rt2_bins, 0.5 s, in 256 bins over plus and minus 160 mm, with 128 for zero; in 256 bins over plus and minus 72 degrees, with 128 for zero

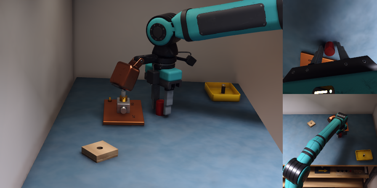R 765 -485 820, 0 0 -100, -51 86 0, 44. Camera 950 759 1278, -10 -94 -32, -100 9 4

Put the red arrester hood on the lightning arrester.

0 128 128 132 128 127 129 255
